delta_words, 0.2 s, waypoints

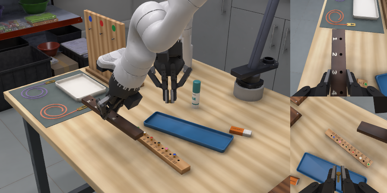R 63 457 851, 2 90 -44, -97 12 20, 9. L -97 481 810, -37 85 37, 70 -1 72, 29. Camera 592, -1 48 88, 100 1 0

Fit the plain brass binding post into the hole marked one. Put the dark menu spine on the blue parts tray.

R left 18 up 19 near 1 tipnear 5 ccw 5 close 9 L right 8 up 12 near 10 tipaway 3 cw 3 tipleft 2 close 29
